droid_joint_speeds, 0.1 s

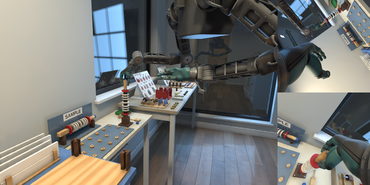R joints -32 26 11 124 -2 -71 54, 349 -440 319, -1 -2 -100, 72 -69 1, 33, tips 15 23 124, 23 71 125, 6 72 125, -10 40 65. L joints -44 35 -57 125 -126 -45 21, 188 42 430, 97 22 -2, -22 97 -1, 45, tips 15 -17 124, 24 -77 126, 7 -77 125, -10 -40 66. Torso joints 674. Base. Camera 414 939 557, -12 -97 -22, -99 12 0

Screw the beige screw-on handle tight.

[-0.69, 1.10, 0.28, -0.18, 1.53, 1.34, -1.29, 0.65, 0.000, 0.000, 0.000, 0.000, 0.000, 0.000, 0.000, 0.000, 0.000, 0.000, 0.000, 0.000, -0.01, 0.00, 0.00, 0.01, 0.00, 0.00, 0.00, 0.53, 0.000, 0.000, 0.000, 0.000, 0.000, 0.000, 0.000, 0.000, 0.000, 0.000, 0.000, 0.000, -0.002, 0.000, 0.000, 0.00]
